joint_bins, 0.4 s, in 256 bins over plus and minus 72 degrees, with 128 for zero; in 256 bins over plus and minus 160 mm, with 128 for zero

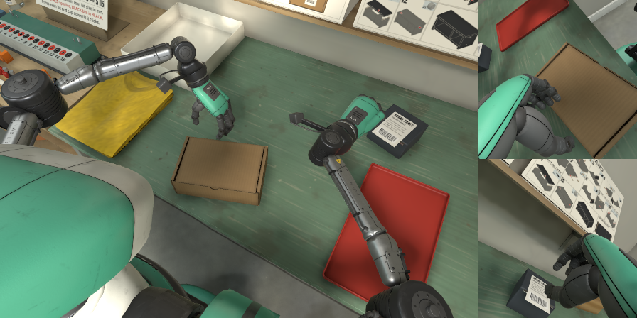R joints 65 46 -66 97 -5 -65 80, 687 -242 202, 61 -19 -77, 73 -23 64, 13, tips 15 27 125, 15 66 125, 6 43 75, -10 40 66, -21 39 60. L joints 95 38 -90 79 112 -78 -50, 517 125 157, -12 22 -97, 2 98 22, 60, tips 15 -9 124, 21 -84 126, 3 -85 126, -12 -85 121, -27 -87 109. Torso joints 261. Base. Camera 72 -242 838, 47 30 -83, 46 -89 -6

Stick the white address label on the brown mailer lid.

128 128 128 128 128 128 128 34 128 128 128 128 128 128 128 128 128 128 128 128 128 128 128 128 128 128 128 128 128 128 159 128 128 128 128 128 128 128 128 128 128 128 128 128 128 128 128 143 133 121
